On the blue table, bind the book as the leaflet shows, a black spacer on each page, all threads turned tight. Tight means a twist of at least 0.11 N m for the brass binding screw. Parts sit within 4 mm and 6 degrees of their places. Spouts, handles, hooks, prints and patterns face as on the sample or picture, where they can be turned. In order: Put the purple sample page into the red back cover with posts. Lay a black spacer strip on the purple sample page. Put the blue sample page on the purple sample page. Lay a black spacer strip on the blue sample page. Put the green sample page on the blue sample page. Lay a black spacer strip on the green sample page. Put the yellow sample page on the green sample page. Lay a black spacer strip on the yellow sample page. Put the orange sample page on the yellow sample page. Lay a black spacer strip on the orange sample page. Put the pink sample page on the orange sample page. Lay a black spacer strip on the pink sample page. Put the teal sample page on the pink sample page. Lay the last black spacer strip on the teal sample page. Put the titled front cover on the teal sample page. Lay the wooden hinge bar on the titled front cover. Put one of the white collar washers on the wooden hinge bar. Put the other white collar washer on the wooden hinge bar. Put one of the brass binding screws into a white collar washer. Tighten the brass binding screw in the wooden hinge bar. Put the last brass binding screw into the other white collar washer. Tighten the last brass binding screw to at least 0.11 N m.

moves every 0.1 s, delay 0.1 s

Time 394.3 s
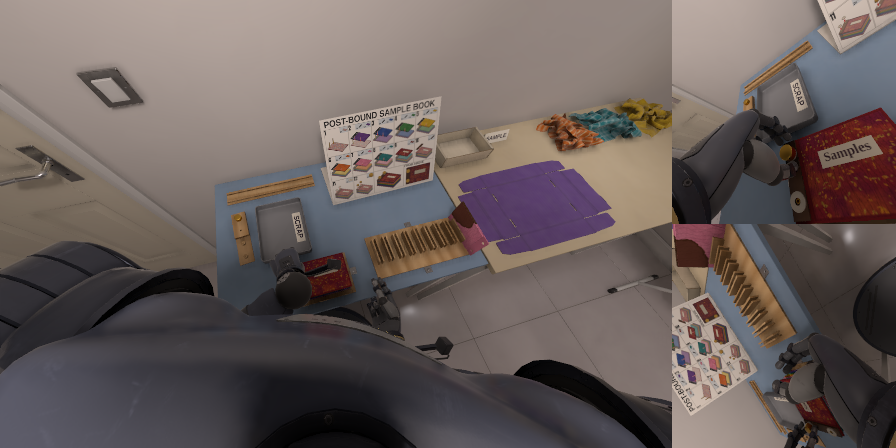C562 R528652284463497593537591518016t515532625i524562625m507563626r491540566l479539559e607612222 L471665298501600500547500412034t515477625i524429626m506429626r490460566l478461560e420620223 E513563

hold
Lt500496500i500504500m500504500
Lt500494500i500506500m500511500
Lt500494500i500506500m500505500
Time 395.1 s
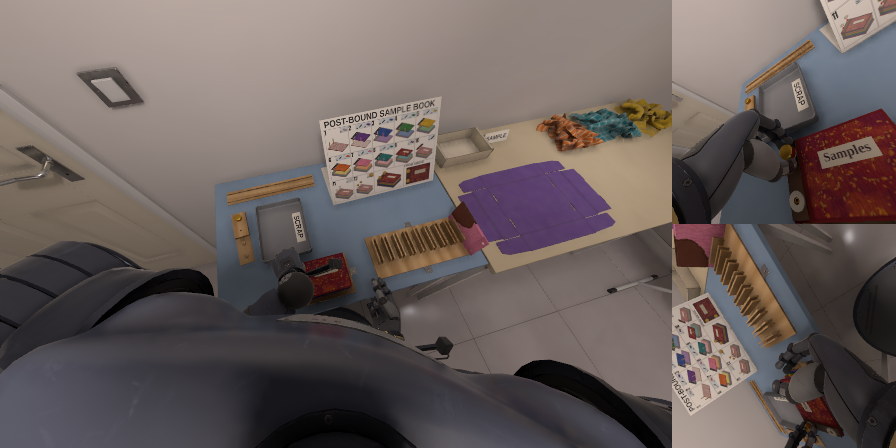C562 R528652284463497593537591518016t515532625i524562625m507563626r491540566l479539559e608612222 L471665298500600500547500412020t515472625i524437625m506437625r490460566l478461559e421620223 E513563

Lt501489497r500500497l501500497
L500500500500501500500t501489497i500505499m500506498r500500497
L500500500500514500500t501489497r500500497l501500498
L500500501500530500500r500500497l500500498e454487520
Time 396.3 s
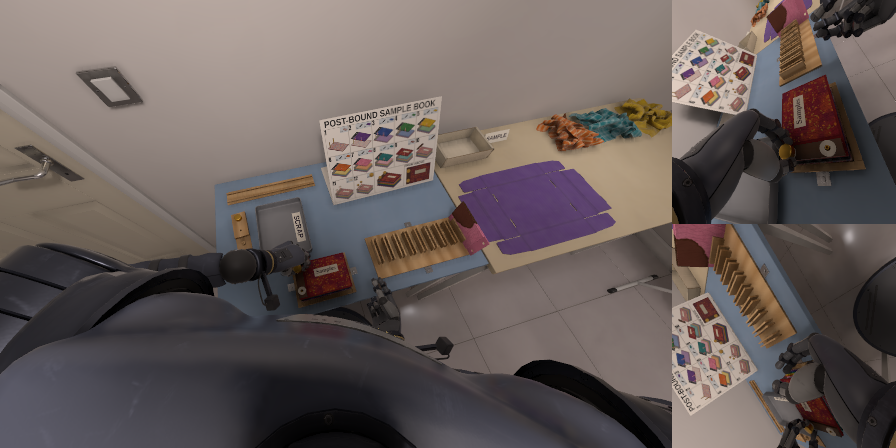C562 R528652284463497593538591518016t515532625i524562625m507563626r491540566l479539559e608612222 L472665297500600500414500448018t516470624i524438625m506438625r490459557l478459552e378591264 E513563

L500500500500539499500r500498499l500499499
L500500501500538499500
L500500501500538500500
L500500501500539500500
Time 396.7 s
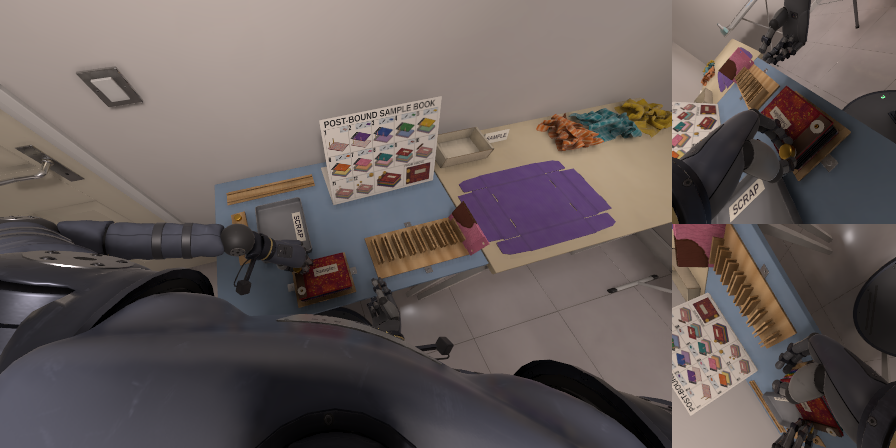C562 R528652284463497593538591518016t515532625i524562625m507563626r491540566l479539559e608612222 L471665298500600500400500503018t516470624i524438625m506438625r490457556l478458551e378581283 E513563

L500500500499544500500
L501500500499550500500
L501499500499555500500t499491498i499505498
L501499500500557500500
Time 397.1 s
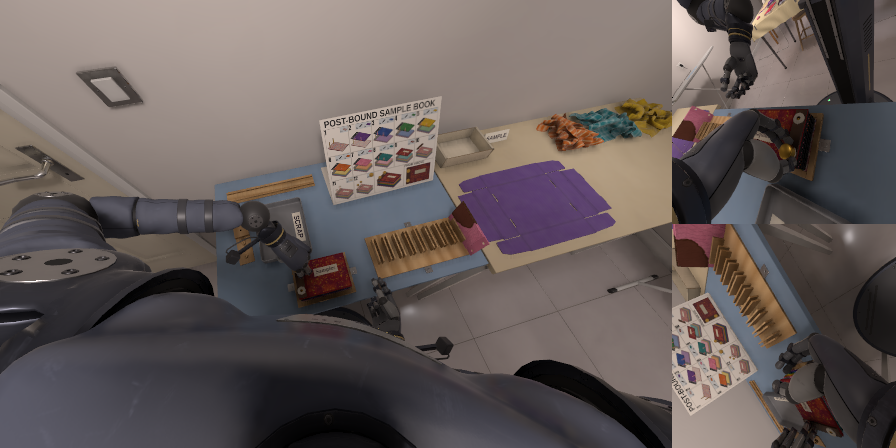C562 R528652284463497593538591518016t515532625i524562625m507563626r491540566l479539559e608612222 L471665298500600500424500565018t516470624i524438625m506437625r490457556l478458551e385582295 E513563

L501500500500557500500
L501499500500556500500
L501499500500556501500
L501500500500557501500e545506527
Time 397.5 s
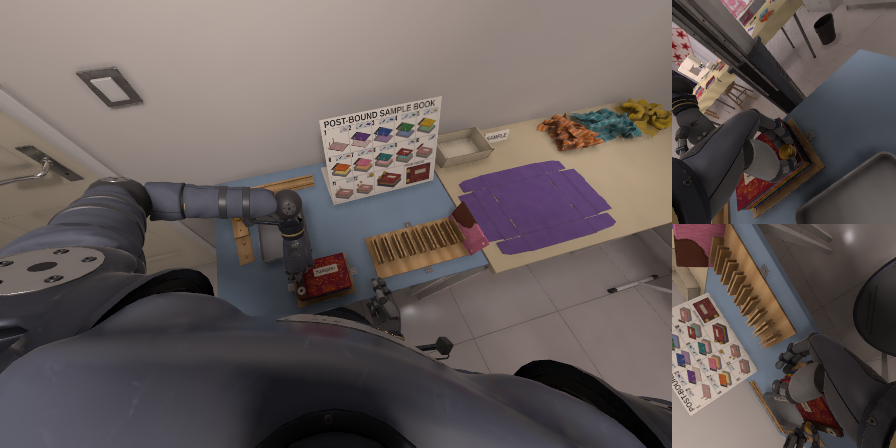C562 R528652284463497593538591518016t515532625i524562625m507563626r491540566l479539559e608612222 L471665297501600500496500600018t516471624i524438625m506438625r490457556l478458551e400588307 E513563

L501499500500557501500
L501499500501557501500
L501499500501557500500
L502499500501556500500e540489522
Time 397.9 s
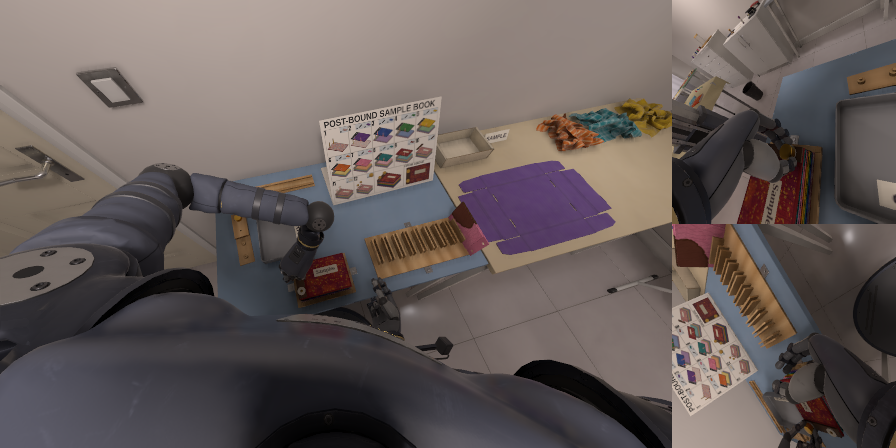C562 R528652284463497593537591518016t515532625i524562625m507563626r491540566l479539559e608612222 L471665297501600500572500570018t516471624i524438625m506438625r490457556l478458551e417591317 E513563

L502499500501556501500e546477527
L501499500501555501500e543477523
L501499500500546500500t498490497
L500499500500534500500
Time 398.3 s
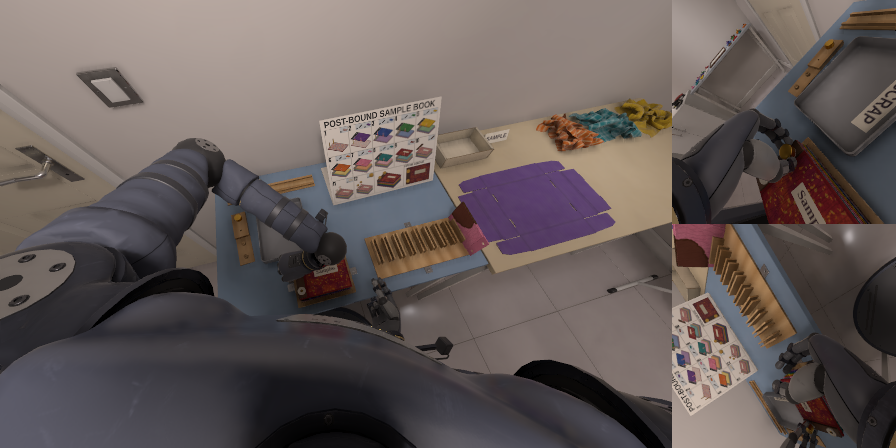C562 R528652284463497593537591518016t515532625i524562625m507563626r491540566l479539559e608612222 L471665297500600500600500496018t516471624i524438625m506438625r490457556l478458551e434584326 E513563

L500499500501519500500
hold
hold
hold
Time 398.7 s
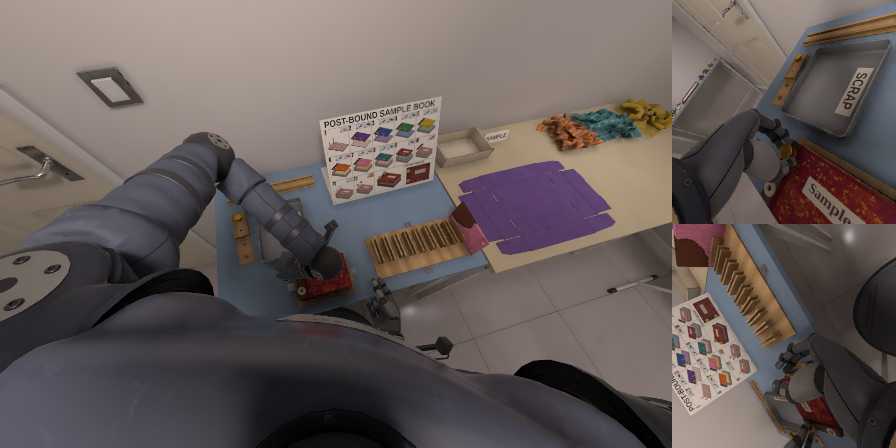C562 R528652284463497593538591518016t515532625i524562625m507563626r491540566l479539559e608612222 L472665298500600500596500473018t515471624i524438625m506438625r490457556l478458551e439582328 E513563

hold
hold
L500499499
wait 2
Lt499492498i499504499m500505498
Lt500497499i500501499m500502499
Lt500501500i500499500m500499500
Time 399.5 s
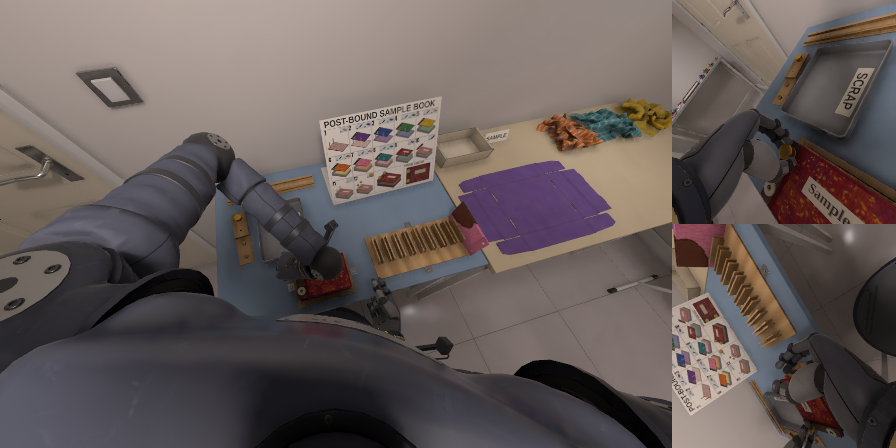C562 R528652284463497593537591518016t515532625i524562625m507563626r491540566l479539559e608612222 L471665298500600500596500473018t515471624i524438625m506438625r490457556l478458551e439582328 E513563

Lt500502500i500498500m500498500
Lt500503500i500497500m500497500
Lt500504500i500496500m500496500
Lt500505500i500494501m500493500r500501502l500500502
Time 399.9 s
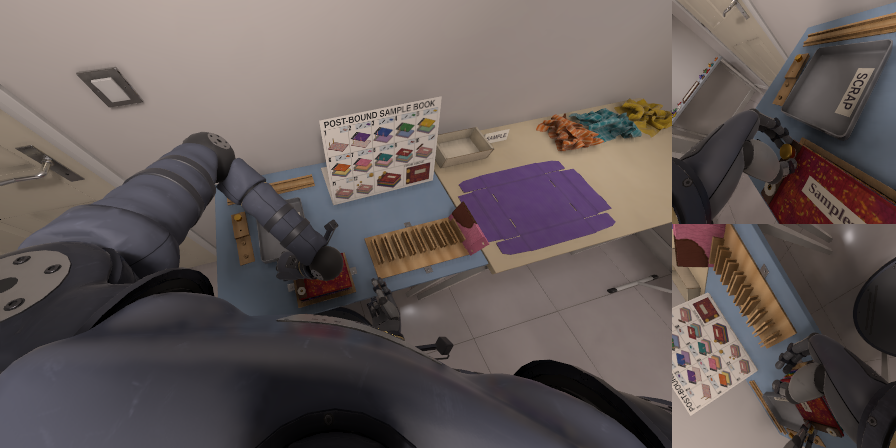C562 R528652284463497593537591518016t515532625i524562625m507563626r491540566l479539559e608612222 L471665298500600500596500473024t515474624i524435625m506434626r490457556l478458551e439582328 E513563

Lm500495500r500502506l501502505
Li500497500r500501504l501503504
Li500498500r500503504l501502504
L500500500500498500500r500502504l500500503
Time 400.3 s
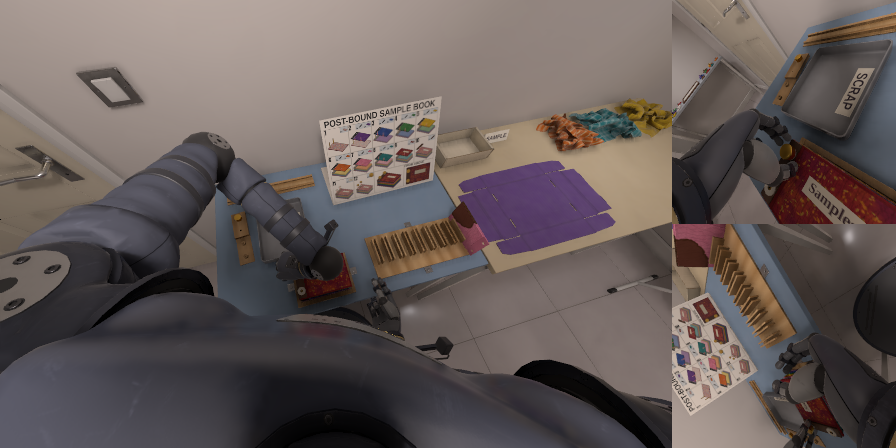C562 R528652284463497593537591518016t515532625i524562625m507563626r491540566l479539559e608612222 L472665298500600500596500473033t515478624i524430625m506429626r490459561l479461555e439582328 E513563

L500500500500486500500l500500503
L500500499499470500500
L499500500499456500500r500499502
L499500500500448500500l501500501
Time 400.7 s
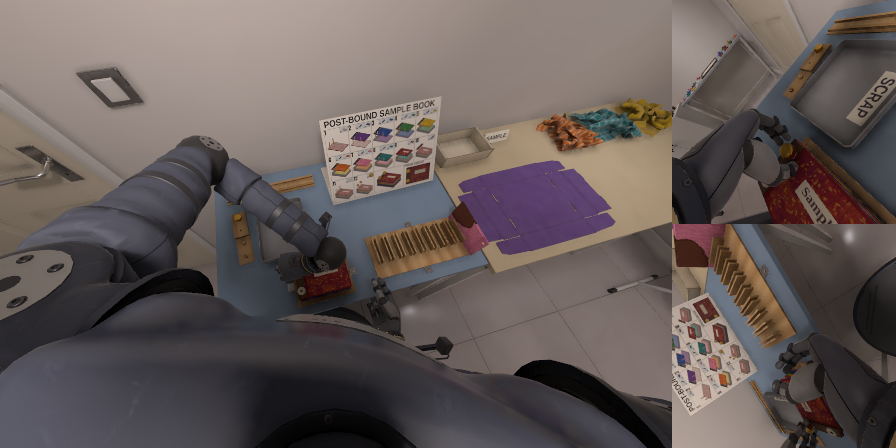C562 R528652284463497593537591518016t515532625i524562625m507563626r491540566l479539559e608612222 L472664297500600500600500503034t515478624i524429625m506429626r490461564l478461559e436583327 E513563

L499500500500445500500
L500500500500445500500
L500500500500445500500
L500500500500445500500e460499483
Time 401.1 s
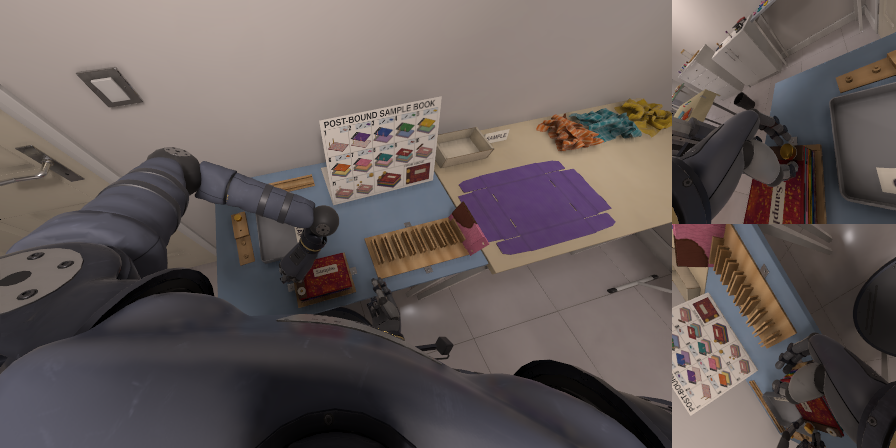C562 R528652284463497593537591518016t515532625i524562625m507563626r491540566l479539559e608612222 L472664297500600500566500575034t515478624i524429625m506429626r490460566l479461559e422586322 E513563

L499500500500445499500
L499500500500445499500
L499501499500444499500e457492474
L500500499500444499500
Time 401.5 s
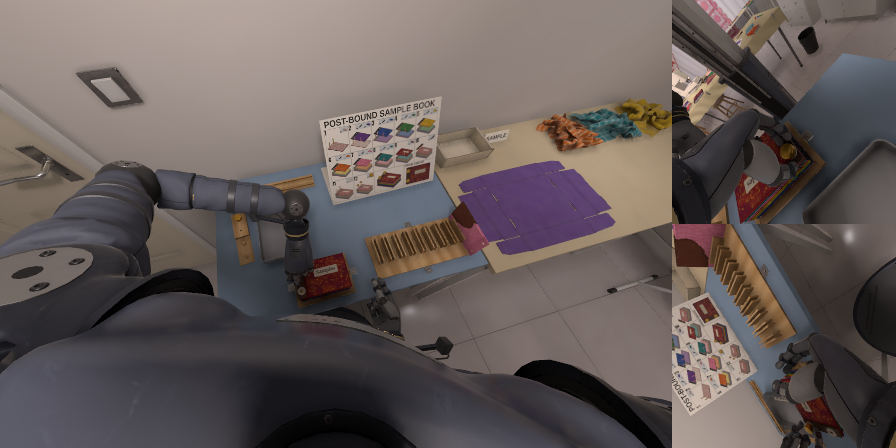C562 R528652284462497593537591518016t515532625i524562625m507563626r491540566l479539559e608612222 L471665297500600500489500599034t515478624i524429625m506429626r490460566l479461559e405585313 E513563

L500500500500445499500
L500500499500446500500
L500500499500448500500
L501500498501451499500e474493468
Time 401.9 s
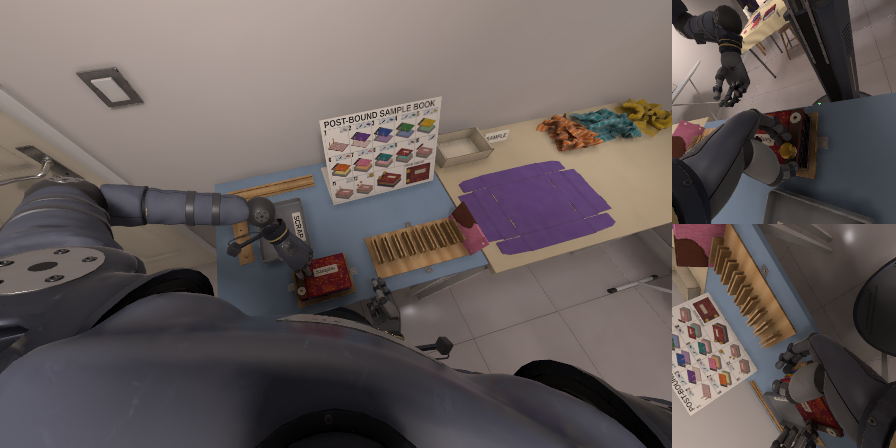C562 R528652284462497593537591518016t515532625i524562625m507563626r491540566l479539559e608612222 L471665298499600499420500560034t515478624i524429625m506429626r490460566l479461559e388580301 E513563

L501500498501456499500e478501464
L501499498500461499500e483508462
L501499498500464500500
L501500498501464500500
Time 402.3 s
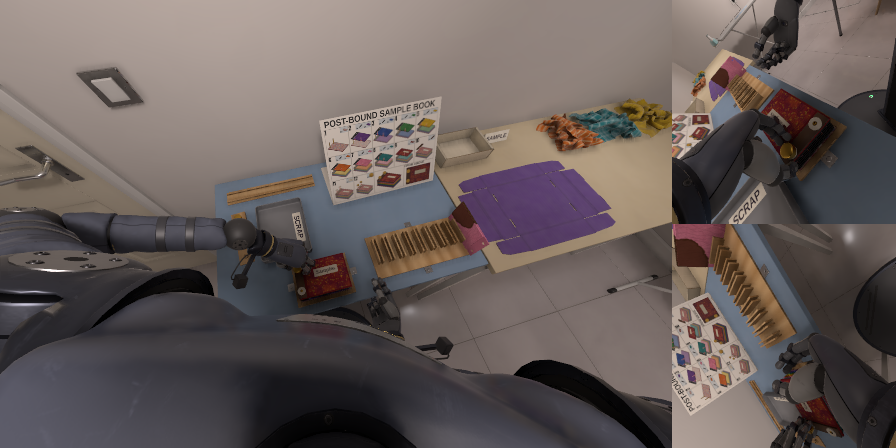C562 R528652284463497593537591518016t515532625i524562625m507563626r491540566l479539559e608612222 L471665298500600499400500500034t515478624i524429625m506429626r490460566l479461559e379580286 E513563

L502500499501462500500
L502500499501461500500
L502499499501456500500e507532448
L501499500501449500500
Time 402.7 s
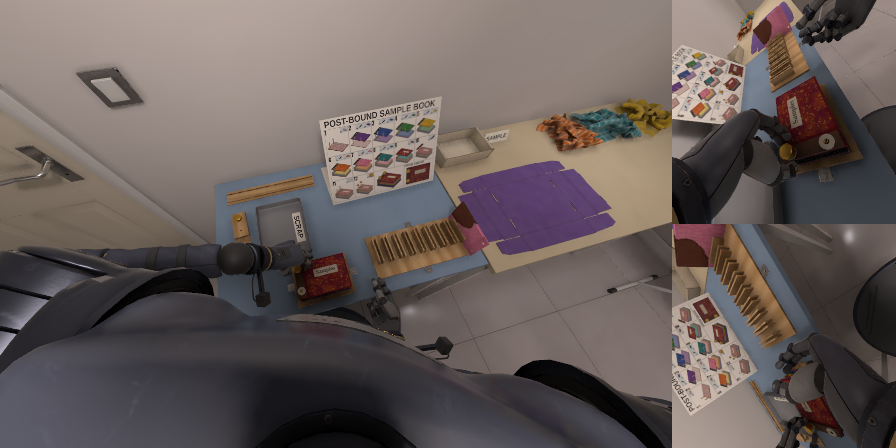C562 R528652284463497593537591518016t515532625i524562625m507563626r491540566l479539559e608612222 L471665297500600499415499447034t515478624i524429625m506429626r490460566l479461559e377587271 E513563

L500500500501445500500
L500499500501444501500
L501499500500443501500e561548435
L501500499500443501500
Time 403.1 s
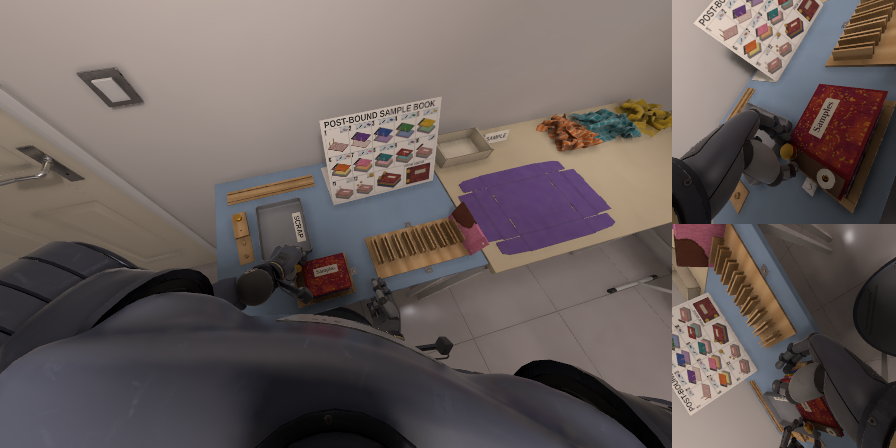C562 R528652284463497593538591518016t515532625i524562625m507563626r491540566l479539559e608612222 L471665298501600499480500402034t515478624i524429625m506429626r490460566l479461559e389605244 E513563

L501500499500451502500e570533459
L502499499500462502500
L502499500500476501500
hold
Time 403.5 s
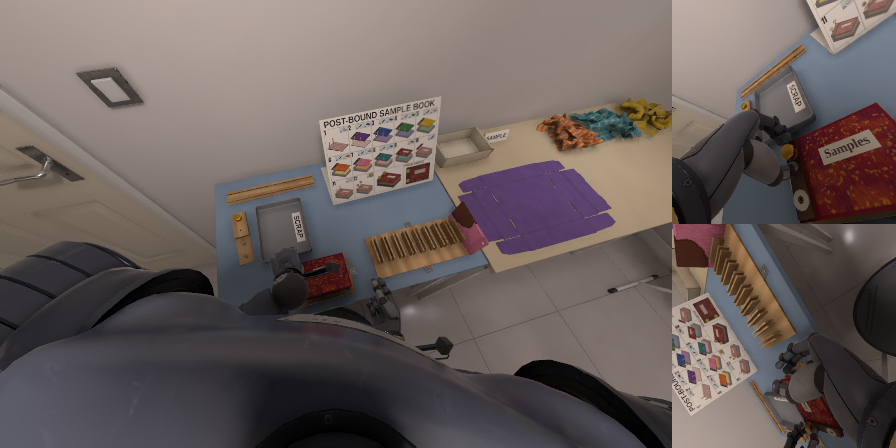C562 R528652284463497593537591518016t515532625i524562625m507563626r491540566l479539559e607612222 L471665298500600500544500410034t515478624i524429625m506429626r490460566l479461559e415619226 E513563

hold
L500500499500500500500
L501500499
Lt500499500i500501500m500501500
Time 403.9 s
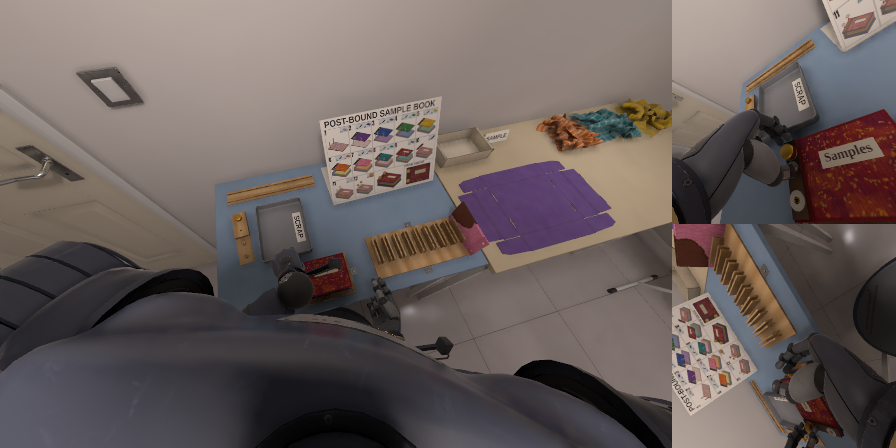C562 R528652284463497593538591518016t515532625i524562625m507563626r491540566l479539559e608612222 L471665297500600500548500412034t515478624i524429625m506429626r490460566l479461559e420620224 E513563

Lt500491500i500510500m500506500
Lt500489500i500508500
Lt500495500i499506500m500506500
Lt500501500i499503500m500506500
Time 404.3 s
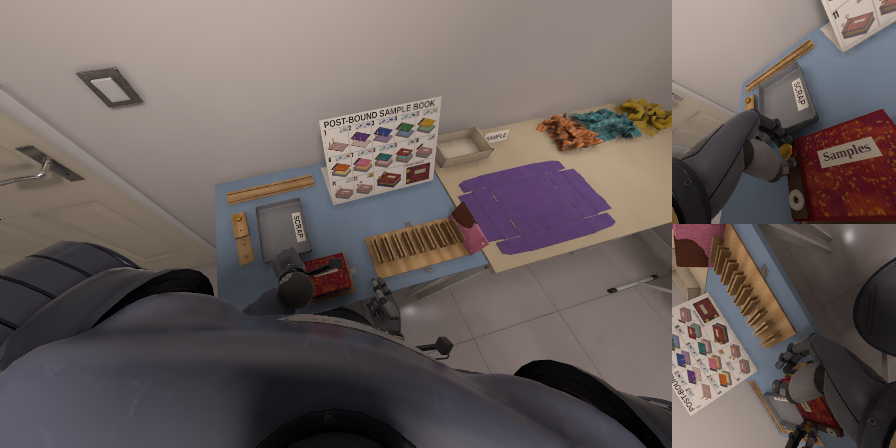C562 R528652284463497593537591518016t515532625i524562625m507563626r491540566l479539559e608612222 L471665297500600500548500412021t515471625i524436626m506434626r490460566l479461559e420620224 E513563

Lt500497499i499503499m500502499
Lt501491497i499505498m500502498r500500497l500500498
hold
Lm500503499r500500497l501500497
L499499500500510500500i500505499r500500497
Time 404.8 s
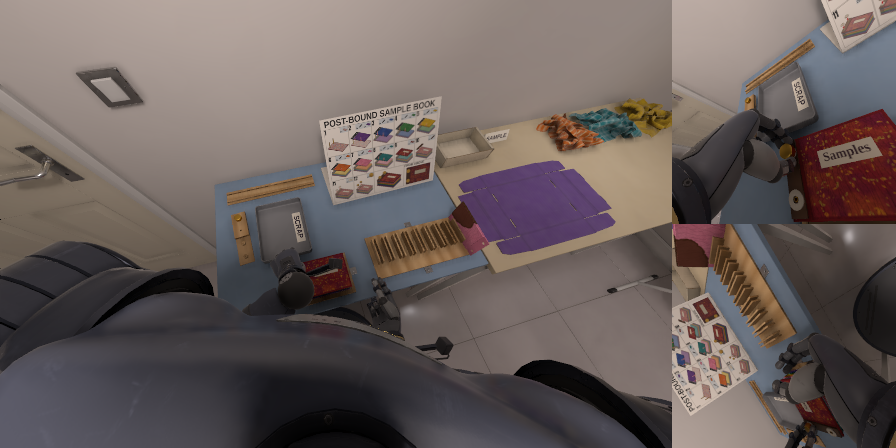C562 R528652284463497593537591518016t515532625i524562625m507563626r491540566l479539559e608612222 L472665297500600500548500412019t515470624i524437625m506436625r490460564l479461558e420620224 E513563

L499499501500525500500t500493499r500500497l501500498e462488516
L500500501500539500500r500500497l500500498
L500500501500549499500t499492498i499505499r500500497l500500498
L500500500500554499500t500490498m500503499l500500498e432461553
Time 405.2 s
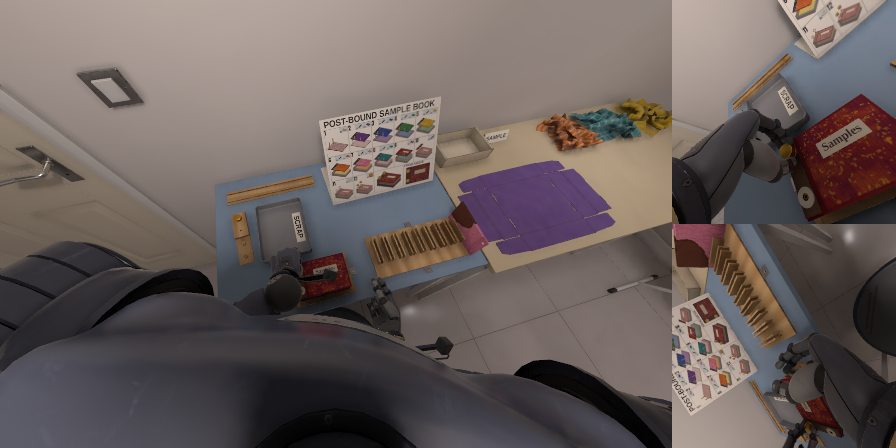C562 R528652284463497593537591518016t515532625i524562625m507563626r491540566l479539559e608612222 L471665298500600500517500401018t516471624i524438625m506437625r490460560l479461555e406616230 E513563

L500499500500555499500t500489497i499505499r500499498l500499498
L500500500500555500500t500489497m500504498l500499498
L501500500500555499500i499506498r500499498
L500500500499551499500r499499499l500499499
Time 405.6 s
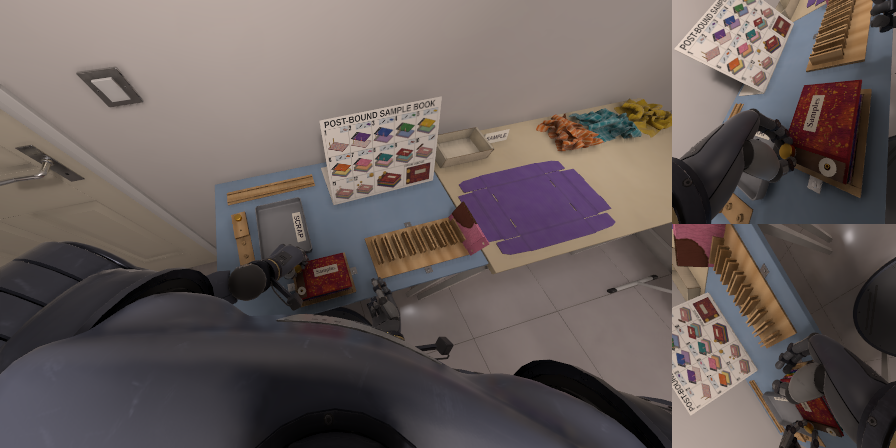C562 R528652284463497593538591518016t515532625i524562625m507563626r491540566l479539559e608612222 L472665297499600500440500420018t515470624i524438626m506437625r490459558l479460552e382598254 E513563

L500499501499544499500
L500499501500540499500
L500499501500538499500t501489497m500504499r500498499l500499499
L500499501500537499500
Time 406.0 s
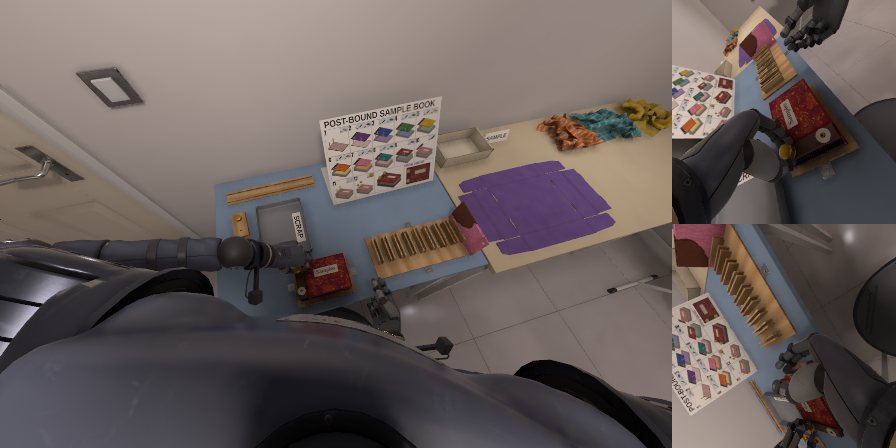C562 R528652284463497593538591518016t515532625i524562625m507563626r491540566l479539559e608612222 L471665297500600500403500475018t515470624i524438625m506436625r490459557l478459551e377584277 E513563

L500500501500537500500
L501500501500540500500
L501499500499545500500
L501499500499543499500
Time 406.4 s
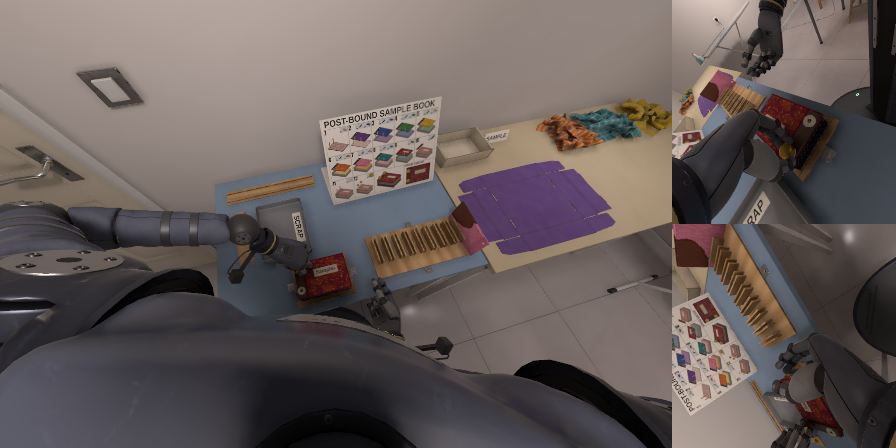C562 R528652284463497593538591518016t515532625i524562625m507563626r491540566l479539559e608612222 L471665297499600501405499530018t515469624i524438625m506436625r490457556l478458551e381580290 E513563

L501499500499536499500
L502499500500524500500
L502499500500511500500
Lt500493498i499504499m500503499
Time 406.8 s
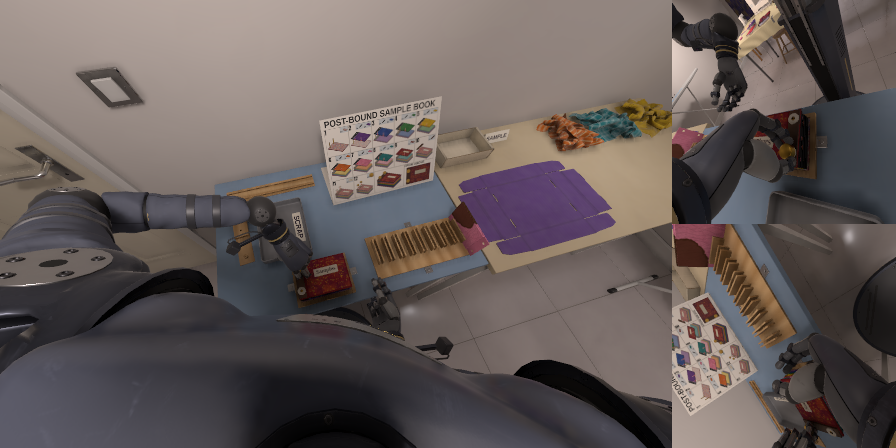C562 R528652284463497593538591518016t515532625i524562625m507563626r491540566l479539559e608612222 L471665297501600500432500573018t515470624i524438625m506436625r490457556l478458551e388584298 E513563

hold
hold
L500500499t501488497i498507498m500505498r500500501l501501501
L500500499500503501500t501482495i498510497m500508497
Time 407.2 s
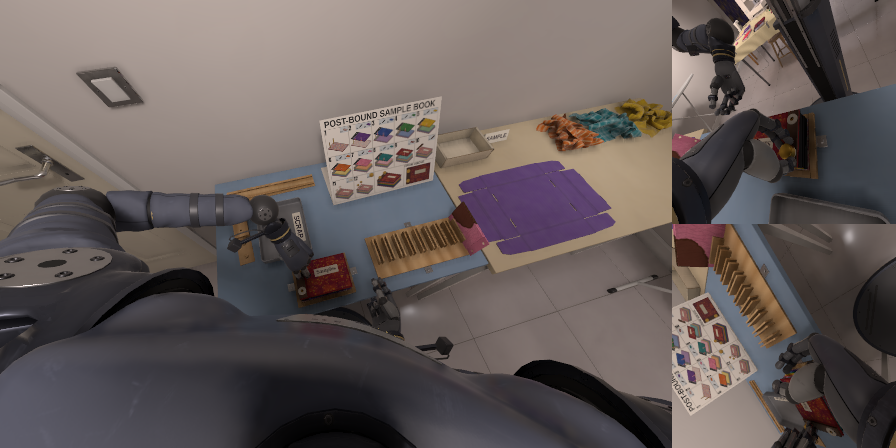C562 R528652284463497593537591518016t515532625i524562625m507563626r491540566l479539559e608612222 L472665297501600500434501575018t515470624i524438626m506436625r490457556l478458551e389584299 E513563

L500500499500514501500t501482494
L500500500500526500500t501482494r500500499
L500500500500536500500t501481494i498510497m500508497l500499499
L501500500500542500500t501480493i498511496m500509496
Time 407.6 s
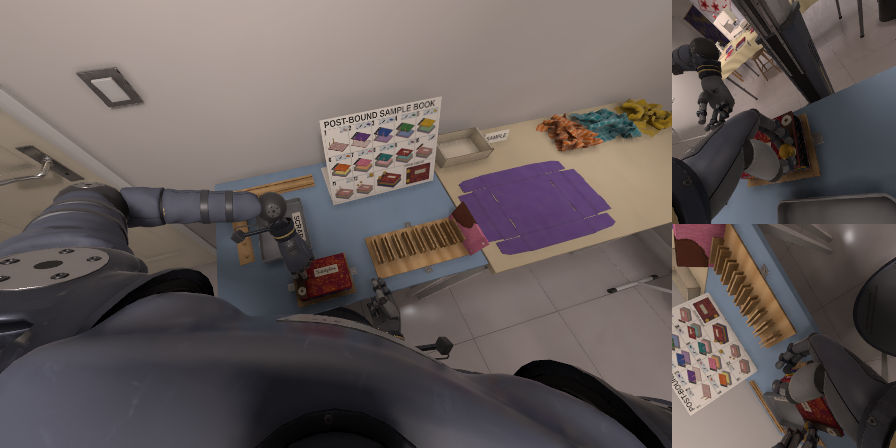C562 R528652284463497593538591518016t515532625i524562625m507563626r491540566l479539559e608612222 L471665297501600500455500590017t516469624i524438626m506437625r490457557l479459551e393586302 E513563

L500500500500545500500t500478492i498513495m500509496
L500500500500544500500t498477492e534504523
L500500500500536500500t496477492i498512496
L500500500500526501500t494477492
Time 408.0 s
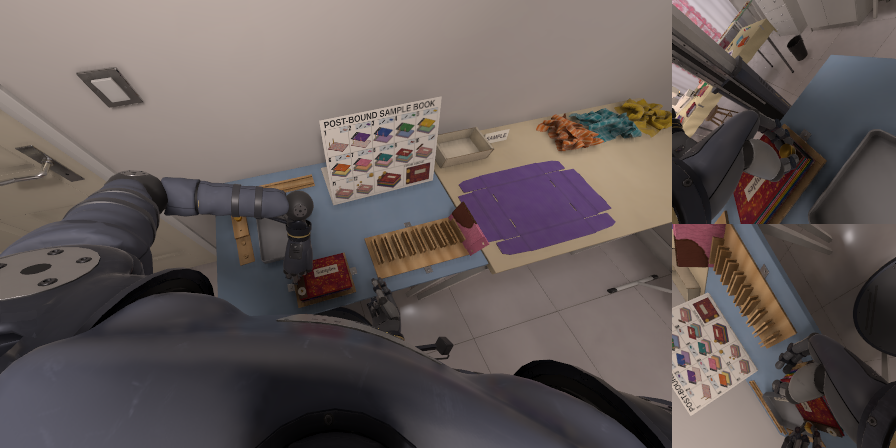C562 R528652284463497593538591518016t515532625i524562625m507563626r491540566l479539559e608612222 L472665297501600500518500598015t521468624i524439625m505438624r490457556l478458551e406589311 E513563

L500500500500515501500t492478492
Lt492480492
Lt491481493i498509497
Lt490482493
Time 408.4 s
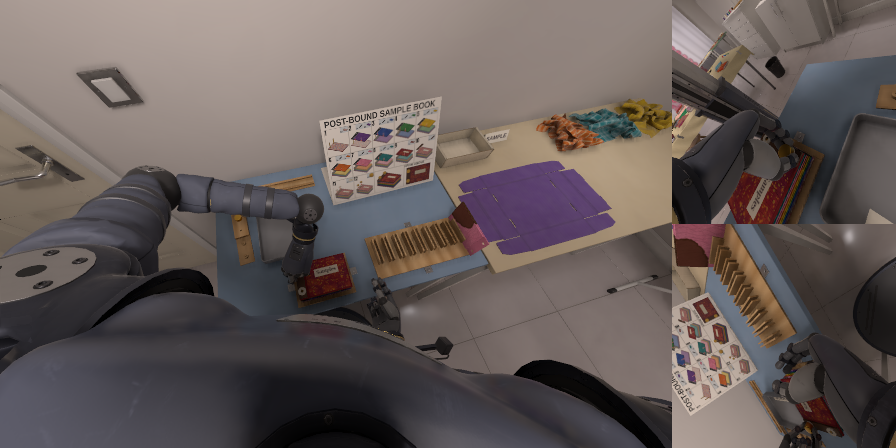C562 R528652284463497593538591518016t515532625i524562625m507563626r491540566l479539559e608612222 L471665298500600500536500593014t521467624i524440625m505437625r490457556l478458551e412590315 E513563

Lt495487496i499506498m500507498
Lt498495498i500502499m500502499
Lt500501500i500499500m500499500
Lt500502500i500498500m500498500
Lt499503500i500497500m500497500
Lt499504500i500496500m500496500
Lt496509500i500490500m500493500r500500503l500502504
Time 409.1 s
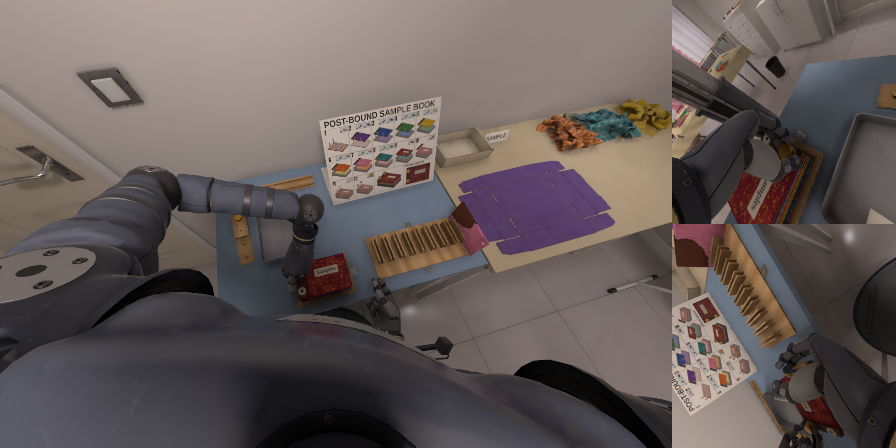C562 R528652284463497593537591518016t515532625i524562625m507563626r491540566l479539559e608612222 L471665297500600500536500593021t521471624i525437625m505434625r490457556l478458551e412590315 E513563

Lt495507500i499491500m501495500r500501504l500501503
Li499495500r500502507l501502506
Lr500501504l500501503
L500498500t499501500r500499503l500500503
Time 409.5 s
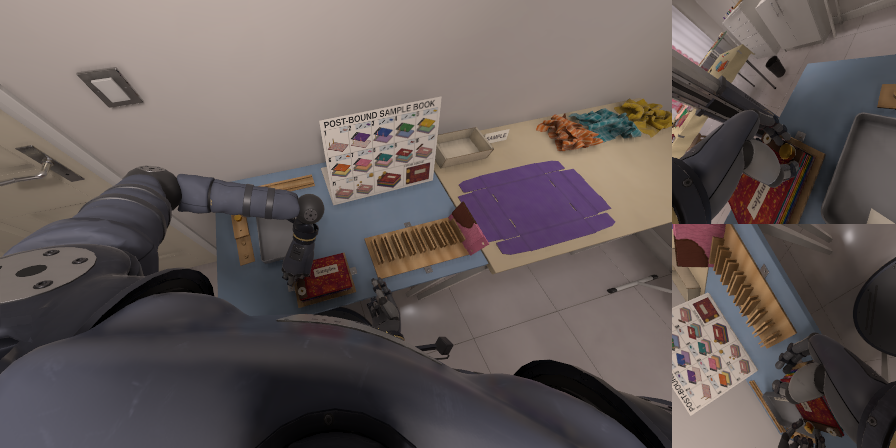C562 R528652284463497593537591518016t515532625i524562625m507563626r491540566l479539559e608612222 L472665297500600500535500594035t517478624i524428625m506428625r490459562l479460556e412590315 E513563

L500490500t499501500r500500502l500500502
L500483500501499499500
L499485501501494498500
L499491502502488496500r500501501l501500501
